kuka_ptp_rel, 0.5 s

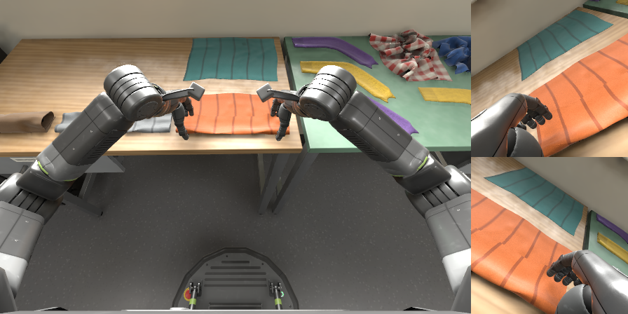R joints 55 34 -48 116 36 -91 59, 501 -115 820, -5 14 -99, 100 1 -5, 70, tips 14 4 124, 21 89 125, 4 89 125, -13 90 121, -28 92 108. L joints 52 35 -44 117 35 -92 56, 503 133 820, -4 -14 -99, -100 -1 4, 69, tips 14 -5 124, 21 -89 125, 4 -89 126, -13 -90 122, -27 -88 110. Torso joints 203. Base. Head 0 52. Camera 133 0 1271, 50 0 -86, 0 -100 0

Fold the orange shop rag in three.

R: PTP_REL {A1 -2.22, A2 0.62, A3 -0.65, A4 0.78, A5 -1.43, A6 1.34, A7 0.52}
R: GRIP(69.9)
L: PTP_REL {A1 -2.29, A2 0.63, A3 -0.59, A4 0.77, A5 -1.36, A6 1.41, A7 0.53}
L: GRIP(69.2)
